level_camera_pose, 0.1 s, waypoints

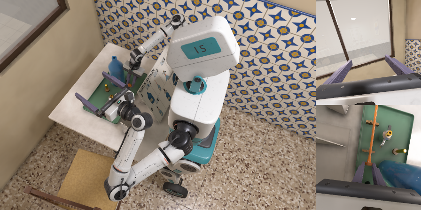R -135 1333 926, -19 97 -12, -89 -13 43, 27. L -229 791 539, -77 7 63, 63 4 77, 128. Base. Camera 1403, 3 87 50, 100 -4 0
R466833481481597488411487543027 L443698385423507563563504577128 B500500500

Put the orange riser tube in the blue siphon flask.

R466831481482598488410488543000
